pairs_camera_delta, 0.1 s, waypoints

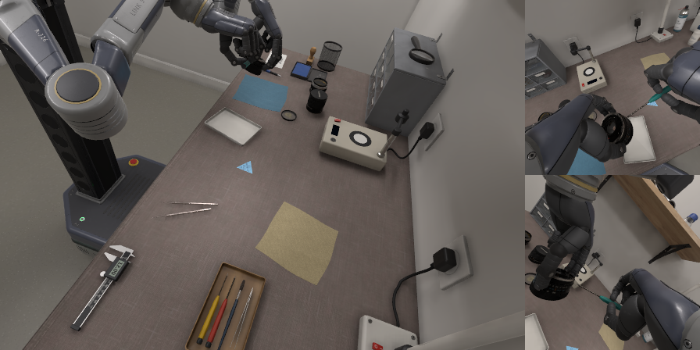R -30 -259 666, 29 75 60, 96 -19 -22, 0, tips 18 35 107, 19 54 109, 7 45 64, -10 43 57, -22 42 52. L -22 -315 764, -47 75 47, -87 -48 -10, 56, tips 15 -13 125, 24 -83 125, 6 -84 125, -10 -43 55, -22 -42 51. Camera 596, 16 -64 -75

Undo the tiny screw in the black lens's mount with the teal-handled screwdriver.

R: position x=+1 y=-2 z=+5 rotation rx=-0.1 ry=+0.0 rz=+0.0 thumb thumb_x=+0 thumb_y=+4 thumb_z=-2 index index_x=+0 index_y=-4 index_z=-2 middle middle_x=+0 middle_y=+0 middle_z=+0 ring ring_x=+0 ring_y=+0 ring_z=+0 little little_x=+0 little_y=+0 little_z=+0 | L: position x=+0 y=+0 z=+0 grip=-16 thumb thumb_x=+2 thumb_y=-22 thumb_z=-3 index index_x=-2 index_y=+11 index_z=-1 middle middle_x=+0 middle_y=+11 middle_z=-2 ring ring_x=+0 ring_y=+0 ring_z=+0 little little_x=+0 little_y=+0 little_z=+0
